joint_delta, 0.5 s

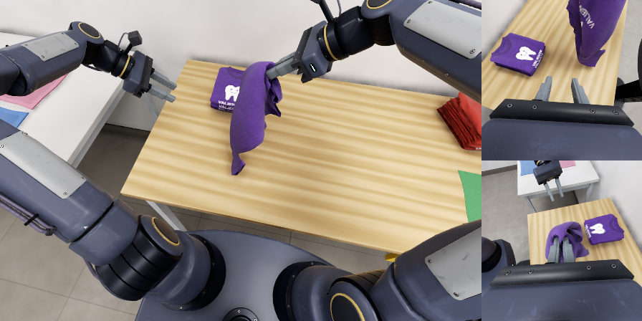R joints -21 21 1 89 27 57 -74, 471 32 1199, 10 73 -67, 99 -14 0, 5. L joints 54 30 38 83 9 69 -101, 496 318 1059, 20 -68 -71, -96 -26 -3, 38. Torso joints 550. Base. Head 12 60. Camera 38 15 1546, 49 10 -87, 21 -98 0

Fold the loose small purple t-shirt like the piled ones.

R594469519489624535402495 L519544528477545562459500 B500500500
